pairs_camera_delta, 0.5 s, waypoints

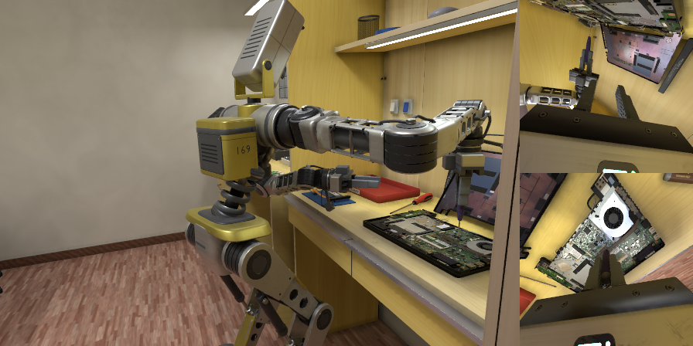R 496 64 830, 6 97 22, -24 23 -94, 13. L 336 27 982, 90 4 -43, 43 -22 88, 36. Base. Camera 399, -5 -97 -22

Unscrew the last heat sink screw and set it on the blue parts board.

R: position x=-1 y=+0 z=+0 rotation rx=+3.7 ry=+66.2 rz=+15.1 grip=-13 | L: position x=+0 y=+0 z=+0 rotation rx=+0.0 ry=+0.5 rz=+0.1 | base forward=+0 left=+0 turn_left=+0.0
